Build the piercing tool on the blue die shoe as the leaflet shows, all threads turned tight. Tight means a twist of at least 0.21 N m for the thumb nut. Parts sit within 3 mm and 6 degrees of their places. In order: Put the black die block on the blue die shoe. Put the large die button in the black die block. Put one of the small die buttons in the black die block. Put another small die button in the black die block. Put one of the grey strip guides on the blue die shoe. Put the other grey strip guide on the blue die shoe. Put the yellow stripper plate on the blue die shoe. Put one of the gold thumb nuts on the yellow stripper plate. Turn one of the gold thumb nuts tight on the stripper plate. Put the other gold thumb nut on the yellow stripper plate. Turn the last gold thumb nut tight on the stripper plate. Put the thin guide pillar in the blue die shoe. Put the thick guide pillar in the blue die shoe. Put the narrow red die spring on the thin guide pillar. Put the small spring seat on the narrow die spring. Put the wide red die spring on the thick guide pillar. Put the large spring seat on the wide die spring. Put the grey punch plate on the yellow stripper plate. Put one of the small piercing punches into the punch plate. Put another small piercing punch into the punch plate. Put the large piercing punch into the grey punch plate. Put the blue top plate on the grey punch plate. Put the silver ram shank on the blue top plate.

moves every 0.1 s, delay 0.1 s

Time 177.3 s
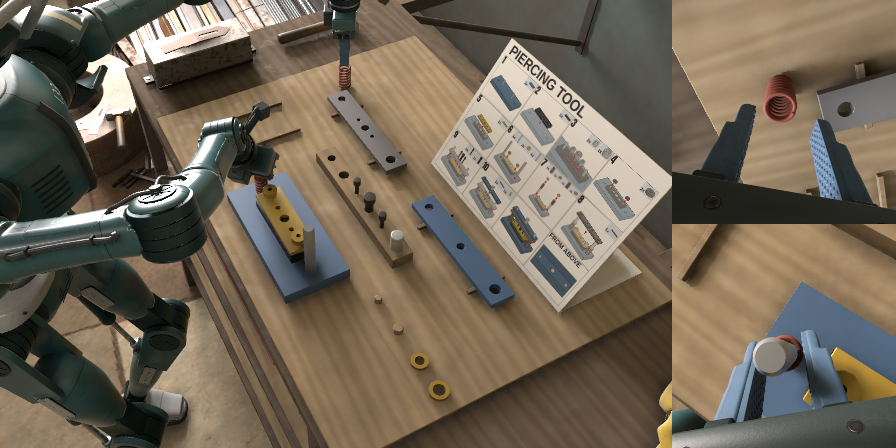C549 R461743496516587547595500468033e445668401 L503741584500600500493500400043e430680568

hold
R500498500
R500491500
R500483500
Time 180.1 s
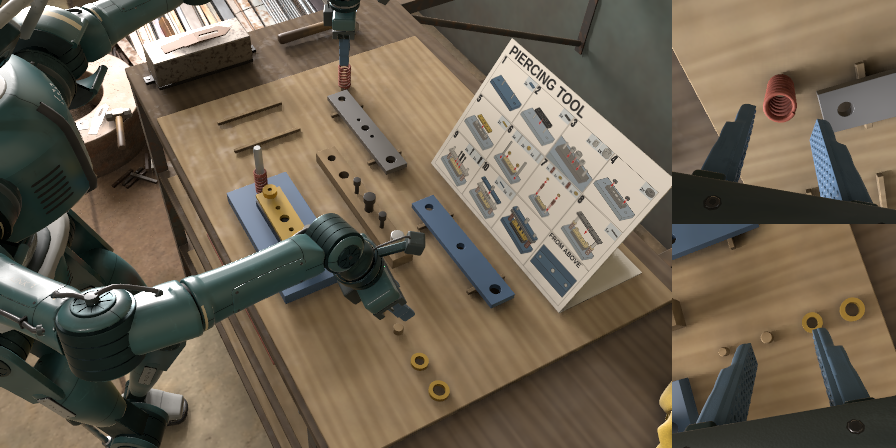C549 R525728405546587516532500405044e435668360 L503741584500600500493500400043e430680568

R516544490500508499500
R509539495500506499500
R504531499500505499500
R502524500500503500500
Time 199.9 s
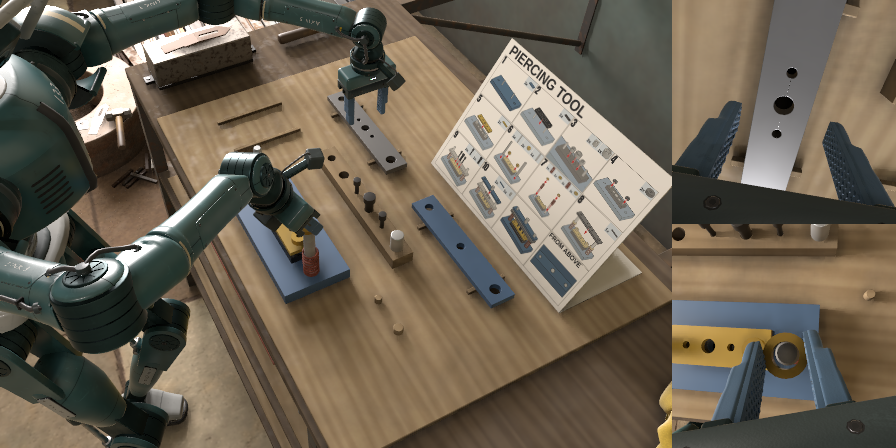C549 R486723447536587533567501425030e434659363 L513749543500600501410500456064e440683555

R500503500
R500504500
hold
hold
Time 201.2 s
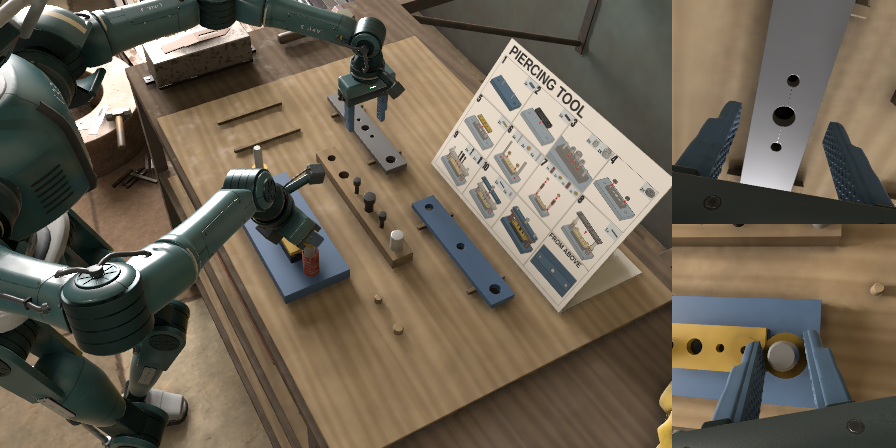C549 R487732447536587533567501425030e436662364 L513755543500600501410500456064e441686554

R500514500 L500509500
R500514500 L500507500501500500500
R500509500 L500505500
R500504500 L500503500
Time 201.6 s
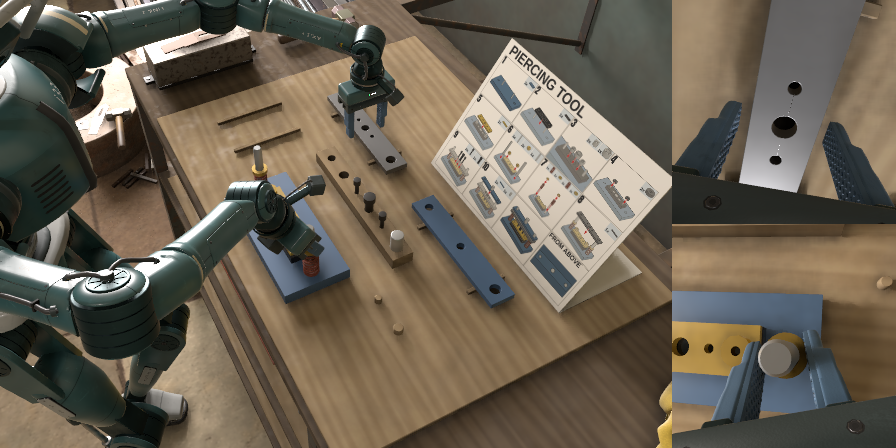C549 R487739447536587533567501425030e437665365 L513759543500600501410500456064e441688553

hold
hold
R500501500500500501511 L500500500500500500460
L500500500500500500460
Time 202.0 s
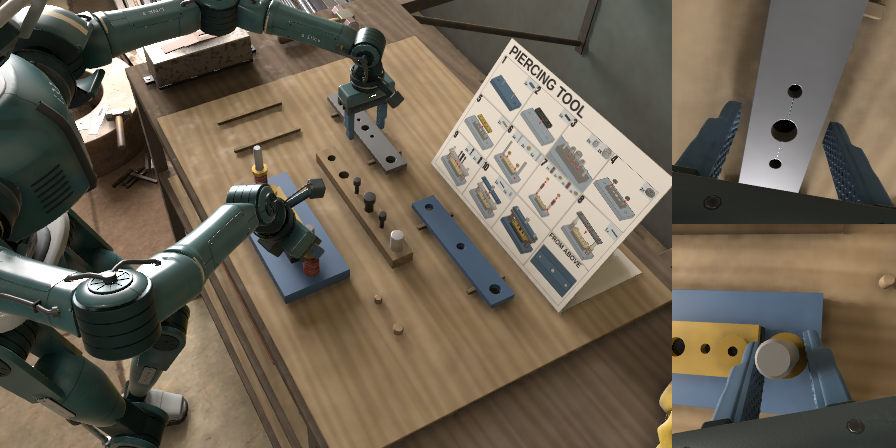C549 R487739447536587533567501425031e437665365 L513760543500600501410500456064e441688553

L500500500500500500460
L500500500500500500460
L500500500500500500490
L500500500500500500490
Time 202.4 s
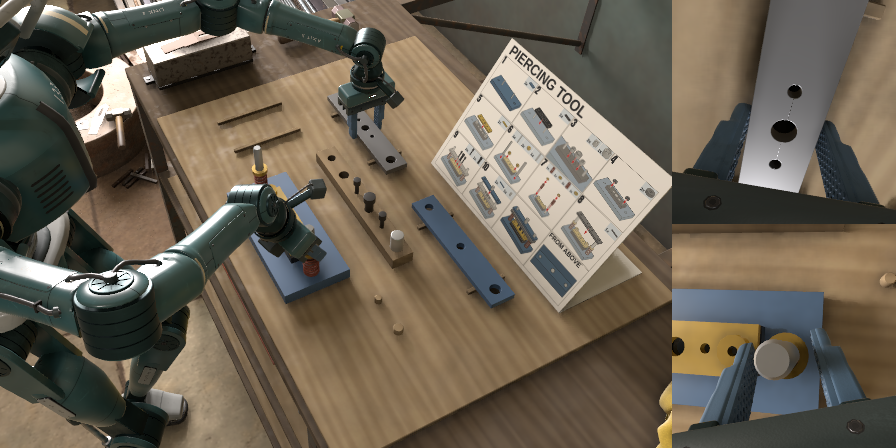C549 R487739447535587533567501425041e437666365 L513760543500600501410500456050e441688553

L500500500500500500490
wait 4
R500492500 L500494500
R500483500 L499488499
R499473499e494484498 L497477494
R498465499499500500500e496488500 L494467487e495480507
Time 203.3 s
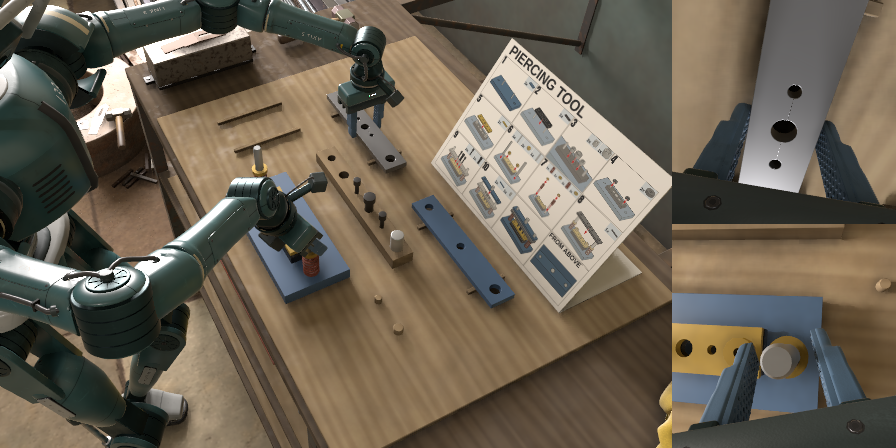C549 R487732447535587533567501425041e435662364 L512756542499600502410500456050e440686555

R496456497497500502500e492480499 L488461476
R493452493496500505500e490474501 L483463468499500500500
R484453485493500508500 L479467459
R473461475490500511500 L476470455
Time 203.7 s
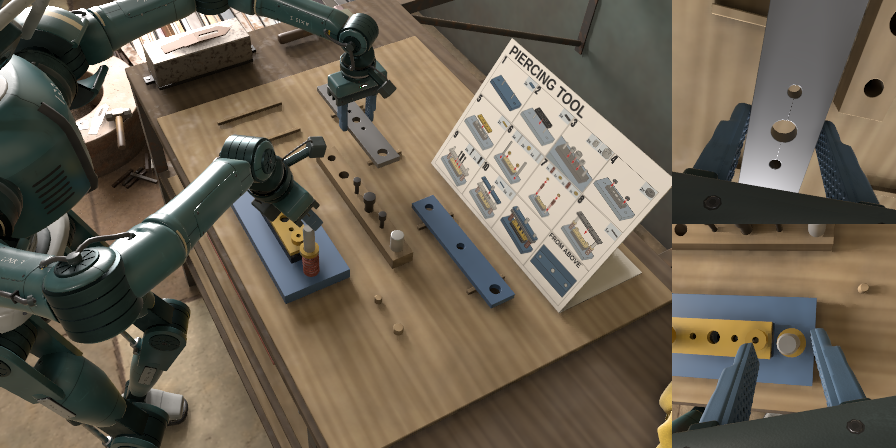C549 R483712444529592527567501425041e431652364 L505743529499600501411500455050e437677559

R464474467488500513500 L474472451
R459487462487500514500 L474474451
R460497462488500513500 L474476450
R463502464490501511500 L474475450
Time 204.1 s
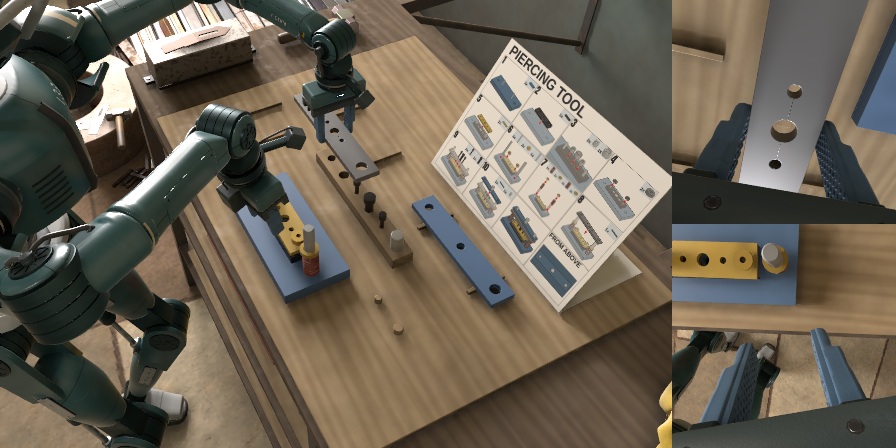C549 R467705429510599510567501426041e424647358 L493733508500600501411500455050e438672557

R469507470492501508500e487497485 L474475451e507485486
R476509477494500506500 L474475451e508485483
R484511485496500504500 L474477452e509486480
R491511491497500503500 L476479455499501500500e509486478
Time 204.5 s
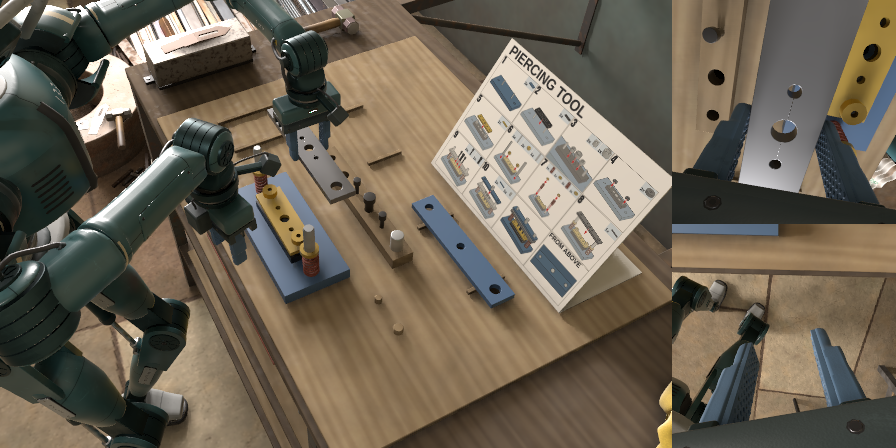C549 R456708419501600501566500425041e420647352 L481724487500600501411500455050e441666549

R496507496 L479483461e508488479
L482489467e507491481
L486497476e506497485
L492503484e504500490
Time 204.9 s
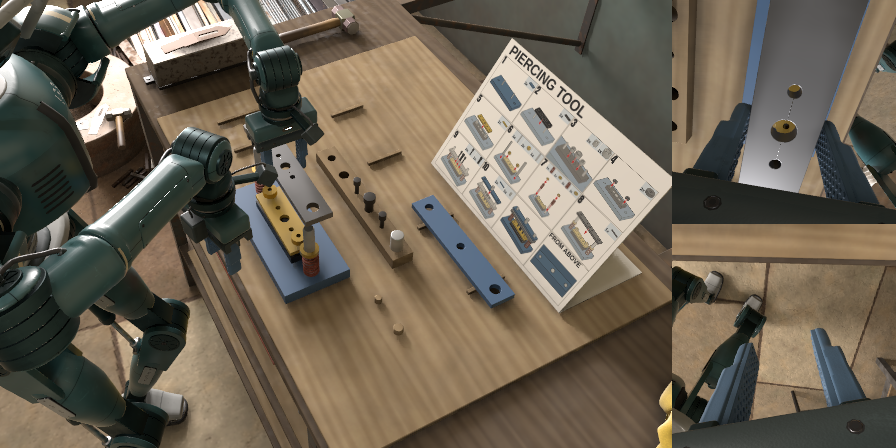C549 R455710418500600500566500425041e420647352 L473721472500600500410500456050e445663541

L496504492e502501495
L498502498e501501499
hold
hold
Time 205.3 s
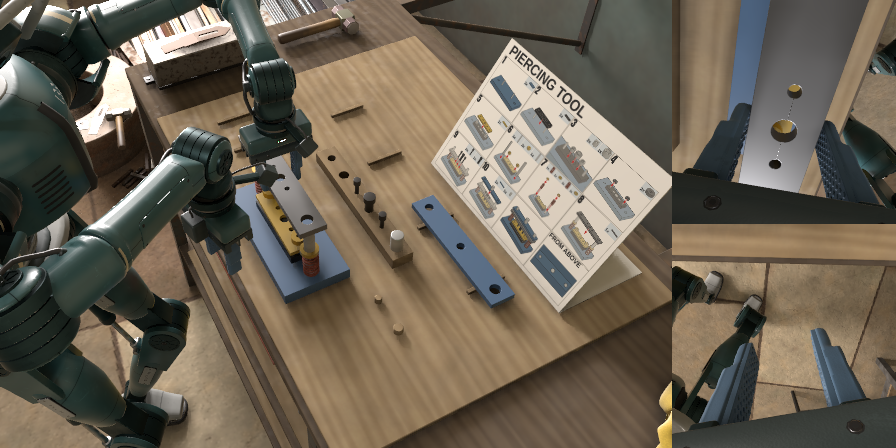C549 R455710418500600500566500425041e420647352 L472723470499600500410499456050e445664540

hold
L500496500
L500497500
L500499500501500499500
L500500500502500499500
L500500500
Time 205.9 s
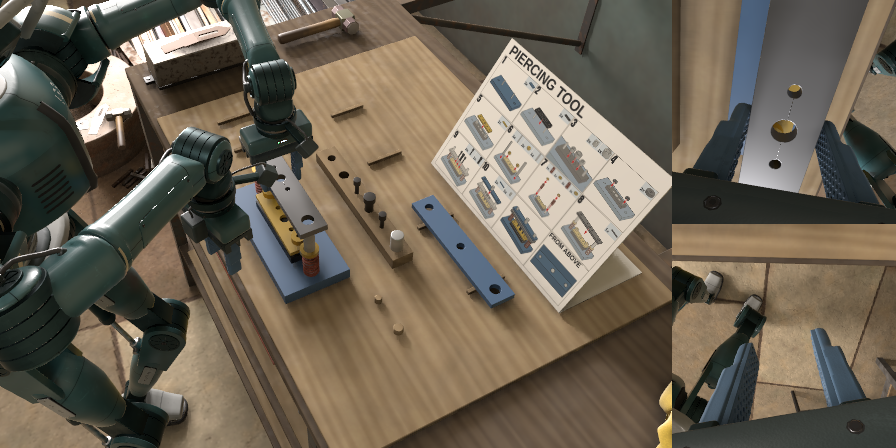C549 R455710418499600500566500425041e420647352 L473724471500600501410501456050e446664540

hold
L499498500
L499498500
L499499500
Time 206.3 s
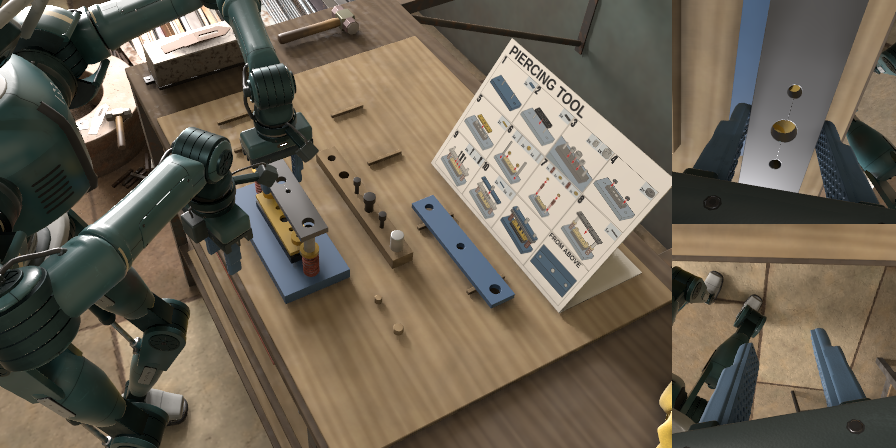C549 R455710418500600500566500425041e420647352 L473725471500600502410501456050e446665540

L500499500
hold
L499497499
hold
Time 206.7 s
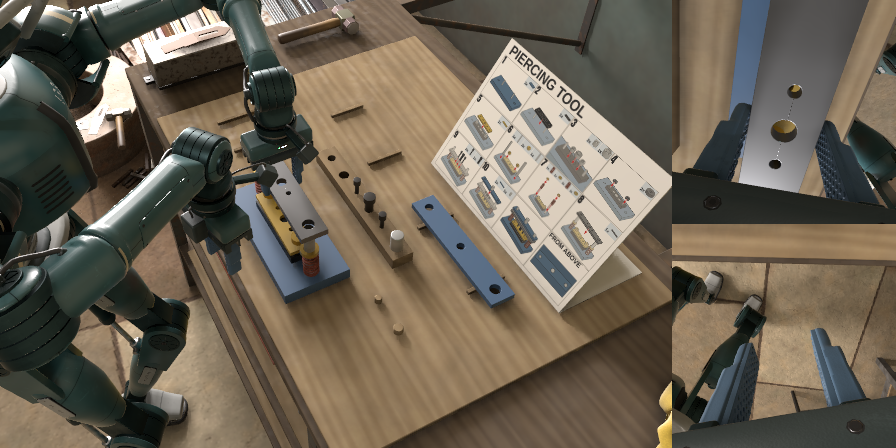C549 R455710418500600500566500425041e420647352 L473726471500600502410501456050e446665540

hold
hold
hold
L500499500
L500503500
